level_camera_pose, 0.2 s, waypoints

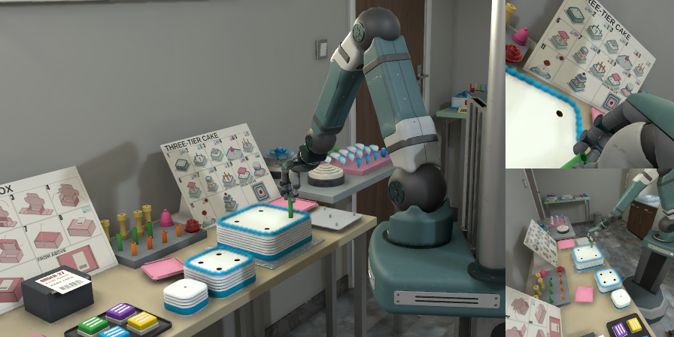R 84 510 1628, -7 99 12, -41 -14 90, 6, tips 15 36 124, 24 57 126, 6 55 125. Base. Camera 1413, -1 25 97, 100 5 0
R521627657493599512459486590006t500500500i500500500m500500500 B500500500

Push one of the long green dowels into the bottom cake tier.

R521631657493599512459486590000t501504499i499496499m500499500
